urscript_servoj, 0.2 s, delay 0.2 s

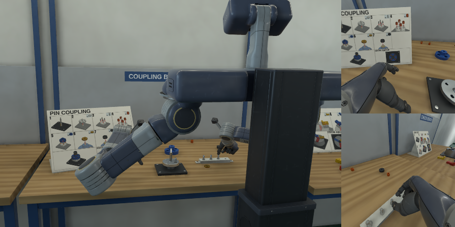R joints 36 50 -87 94 -1 -88 129, 584 -164 60, 53 20 -82, 42 -91 5, 8, tips 15 31 124, 15 63 126, 7 44 74, -10 40 66, -21 39 59. L joints 87 55 -93 104 49 -48 56, 515 298 77, 24 -49 -84, -90 -44 0, 96, tips 15 9 124, 24 -103 125, 7 -103 126, -10 -40 66, -21 -39 59. Torso joints 603. Base. Camera -728 451 548, 95 -24 -20, -24 -97 3
servoj([0.6330, 0.8674, -1.5106, 1.6372, -0.0166, -1.5417, 2.2563]) # right
rq_move(235) # right
set_thumb([0.015, 0.031, 0.124]) # right
set_index([0.015, 0.063, 0.126]) # right
set_middle([0.007, 0.044, 0.074]) # right
set_ring([-0.010, 0.040, 0.066]) # right
set_little([-0.021, 0.039, 0.059]) # right
servoj([1.5162, 0.9664, -1.6217, 1.8110, 0.8576, -0.8292, 0.9805]) # left
rq_move(0) # left
set_thumb([0.015, 0.009, 0.124]) # left
set_index([0.024, -0.103, 0.125]) # left
set_middle([0.007, -0.103, 0.126]) # left
set_ring([-0.010, -0.040, 0.066]) # left
set_little([-0.021, -0.039, 0.059]) # left
set_torso([0.603])
set_base([0.000, 0.000, 0.0000])

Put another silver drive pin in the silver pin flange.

servoj([0.6218, 0.8662, -1.5074, 1.6168, -0.0190, -1.5295, 2.2594]) # right
rq_move(240) # right
set_thumb([0.015, 0.033, 0.125]) # right
set_index([0.016, 0.060, 0.126]) # right
set_thumb([0.015, 0.010, 0.124]) # left
